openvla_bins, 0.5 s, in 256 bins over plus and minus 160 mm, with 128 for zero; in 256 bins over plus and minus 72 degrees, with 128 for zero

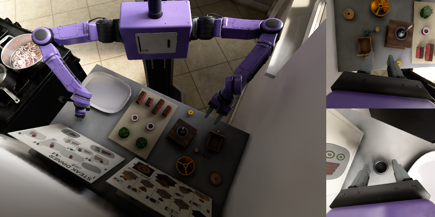R -461 28 1132, -40 41 82, -12 -91 39, 64. L 229 46 967, -25 67 70, -78 -57 26, 40. Base. Camera 1074, -1 -40 -92

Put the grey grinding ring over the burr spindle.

128 128 128 128 128 128 65 128 128 128 128 128 128 109 128 128 128
